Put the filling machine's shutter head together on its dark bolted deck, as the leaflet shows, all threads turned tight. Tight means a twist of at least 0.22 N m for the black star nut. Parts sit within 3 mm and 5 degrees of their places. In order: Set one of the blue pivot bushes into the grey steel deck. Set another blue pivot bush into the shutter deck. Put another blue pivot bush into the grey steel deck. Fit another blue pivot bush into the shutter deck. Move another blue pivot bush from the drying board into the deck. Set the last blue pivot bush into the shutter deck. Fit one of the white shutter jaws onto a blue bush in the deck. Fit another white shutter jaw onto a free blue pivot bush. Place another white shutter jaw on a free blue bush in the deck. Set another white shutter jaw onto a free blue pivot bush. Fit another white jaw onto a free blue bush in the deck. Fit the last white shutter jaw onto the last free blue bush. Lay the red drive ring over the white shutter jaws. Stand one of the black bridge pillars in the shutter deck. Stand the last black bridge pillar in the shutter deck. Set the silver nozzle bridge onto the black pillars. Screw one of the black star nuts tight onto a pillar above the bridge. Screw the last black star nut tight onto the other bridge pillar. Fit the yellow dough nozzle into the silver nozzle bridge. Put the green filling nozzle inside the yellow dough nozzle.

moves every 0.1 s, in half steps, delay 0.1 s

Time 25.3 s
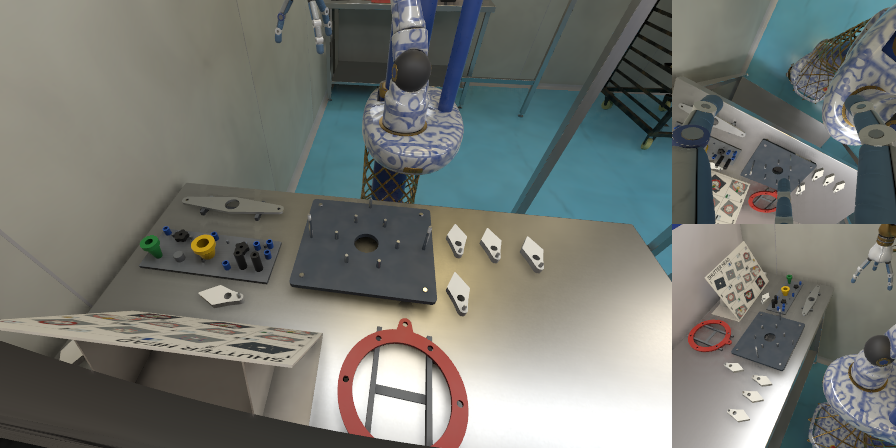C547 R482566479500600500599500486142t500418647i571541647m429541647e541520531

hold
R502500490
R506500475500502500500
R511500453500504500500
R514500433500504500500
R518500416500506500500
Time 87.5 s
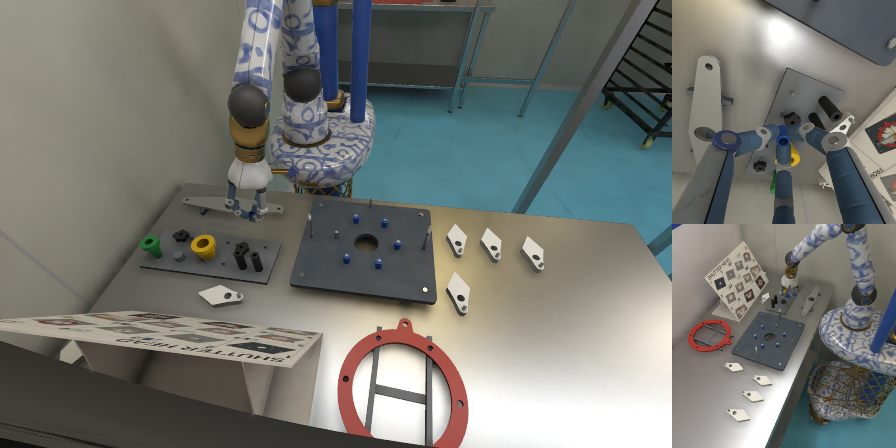C547 R451628380484598486472482406010t500486645i511506646m488506645e478513447

R605454490508490492500
R607460490506490491500
R608472489506488491500
R603506490506488493500
R593542491506490493500
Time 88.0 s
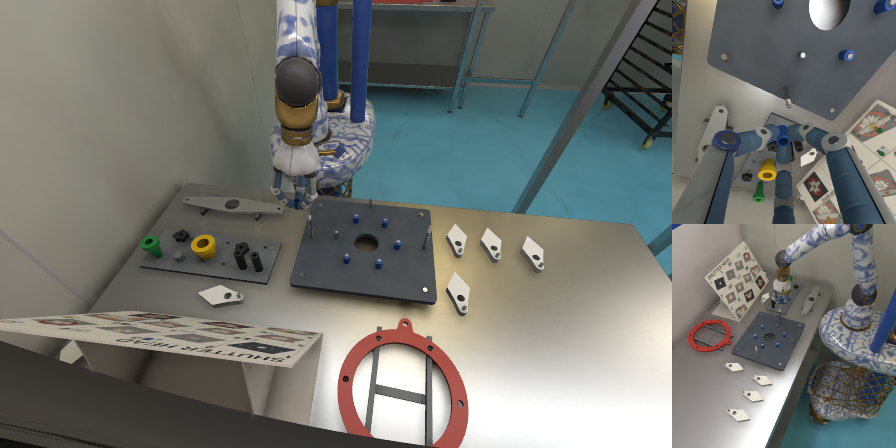C547 R479617377491599491480489402010t500486645i511506646m489506645e482511451

R574562493504492493500
R555562494503494495500
R533554498
R519542498
R506526499
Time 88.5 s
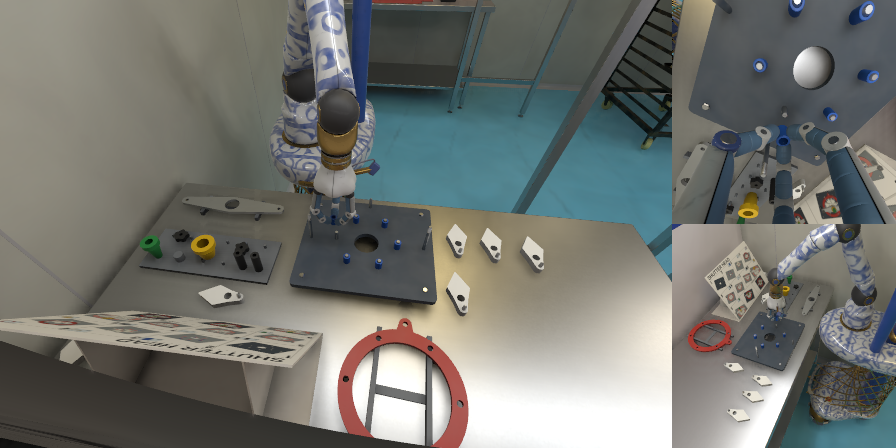C547 R497630375495600495486494401010t500486645i511506646m489506645e489516441

R500514500
R498506500
hold
hold
R500500500
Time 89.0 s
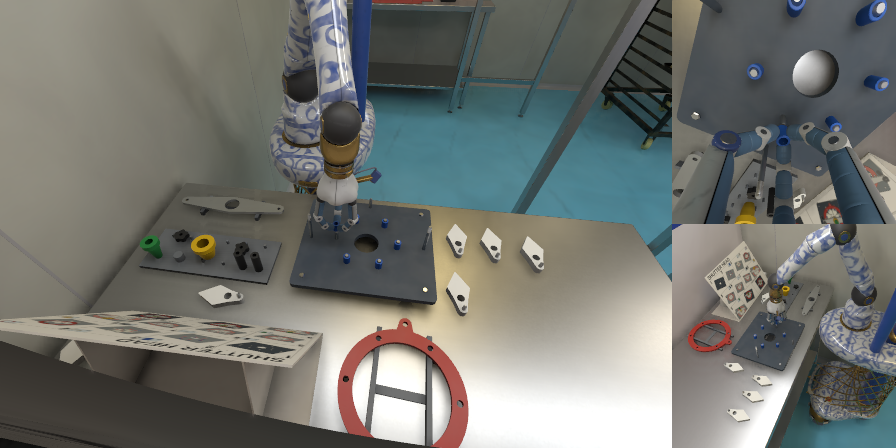C547 R497634375495600494486494401010t500486645i511506646m489506645e490518439

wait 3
R500502500498500500500
R500504500496500499500
R500506500496500499500t500511495m511494495
R500510500e509502498
R500512500
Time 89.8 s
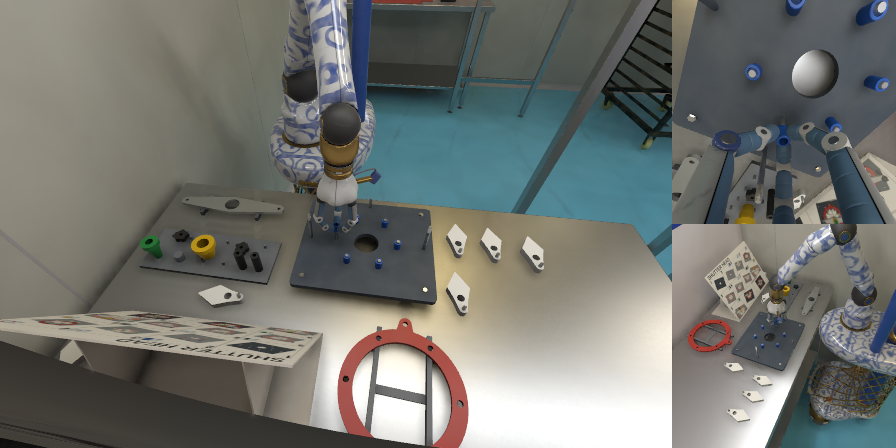C547 R497636375496600492486492401010t500486645i511506646m488507645e490518439

R500512500
R500510500
R500510500
R500512500
R500512500
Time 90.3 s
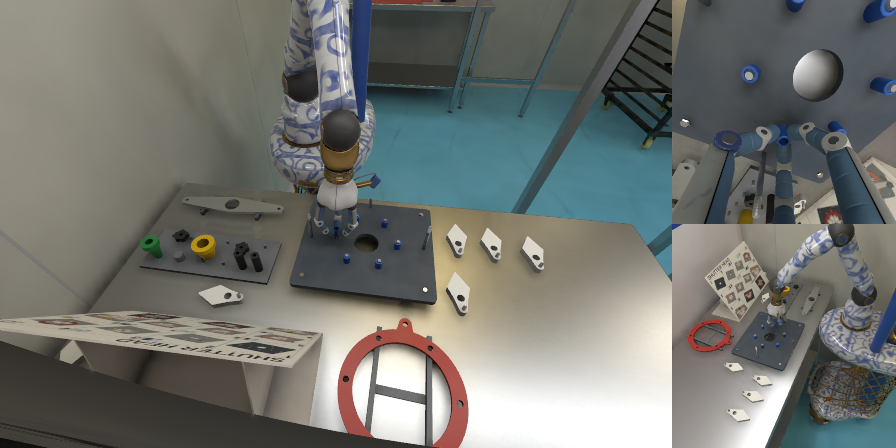C547 R498639375496600492486492401010t500486645i511506646m488507646e492519437

R500512500
R500512500
R500512500
R500510500
R500510500
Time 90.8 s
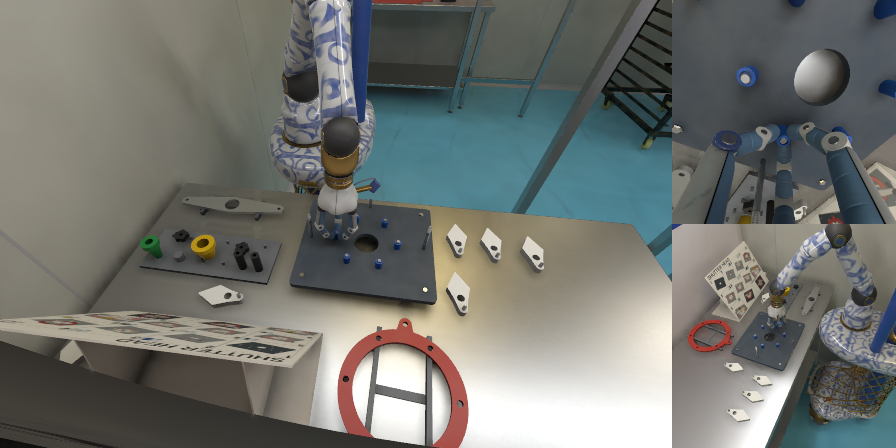C547 R498642375496600492486492401010t500486646i511506646m489507646e493520435

R500508500
R500500500
hold
hold
hold
